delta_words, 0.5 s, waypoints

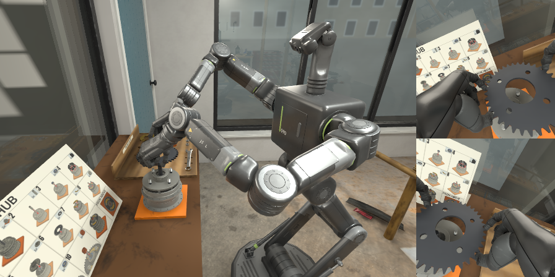R -187 411 813, -3 96 -27, -100 -1 8, 26, tips 13 17 124, 18 81 125, 6 35 72, -9 33 68, -20 34 61. L -182 411 666, -5 96 28, 99 0 15, 22, tips 10 -23 122, 19 -84 125, 6 -36 72, -9 -33 68, -20 -34 62. Base. Camera 617, 0 43 90, 100 0 0

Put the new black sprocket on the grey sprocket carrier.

R left 3 up 1 near 5 tipnear 1 ccw 1 close 3t512501500i504495500m500500500r500500499l501500501 L left 3 up 1 away 18 tipaway 1 cw 1 close 15t514497500i503506500m500500500r500500499l501500500 B495511516
